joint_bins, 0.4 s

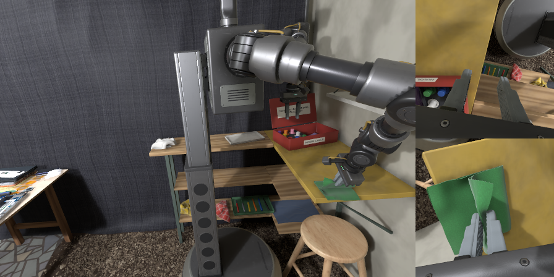R joints 75 43 -124 105 -22 -5 -35, 424 -186 50, 3 51 -86, 6 86 51, 8. L joints 102 10 -109 134 -70 -2 120, 349 98 246, 0 0 -100, -100 3 0, 37. Torso joints 836. Base. Camera -72 -891 548, 0 93 -36, 100 -4 -8

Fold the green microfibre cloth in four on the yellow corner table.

107 143 132 107 160 168 100 19 128 128 128 128 128 128 128 86 128 128 128 128
